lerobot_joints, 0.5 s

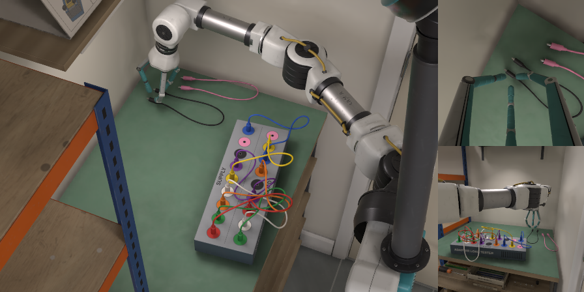R joints 97 45 -87 39 -90 78 -8, 785 -451 49, 23 1 -97, -97 -3 -23, 27, tips 0 -20 199, 17 10 199, -17 10 200. Torso joints 246. Base. Camera 98 677 1486, 24 -56 -79, -92 -39 -1
{"j1.pos": 97.0, "j2.pos": 44.5, "j3.pos": -87.3, "j4.pos": 39.1, "j5.pos": -90.5, "j6.pos": 77.5, "j7.pos": -7.6, "grip.pos": 15, "thumb_x.pos": 0.0, "thumb_y.pos": -19.6, "thumb_z.pos": 199.3, "index_x.pos": 17.1, "index_y.pos": 9.9, "index_z.pos": 199.4, "middle_x.pos": -17.3, "middle_y.pos": 10.0, "middle_z.pos": 199.6, "t1.pos": 246.3, "forward.pos": 0.0, "left.pos": 0.0, "turn_left.pos": 0.0}

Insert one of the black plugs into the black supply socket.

{"j1.pos": 93.9, "j2.pos": 43.1, "j3.pos": -87.5, "j4.pos": 37.2, "j5.pos": -90.9, "j6.pos": 74.1, "j7.pos": -3.3, "grip.pos": 15, "thumb_x.pos": 0.0, "thumb_y.pos": -19.3, "thumb_z.pos": 199.2, "index_x.pos": 17.7, "index_y.pos": 10.0, "index_z.pos": 199.4, "middle_x.pos": -17.3, "middle_y.pos": 10.1, "middle_z.pos": 199.2, "t1.pos": 246.3, "forward.pos": 0.0, "left.pos": 0.1, "turn_left.pos": 0.0}
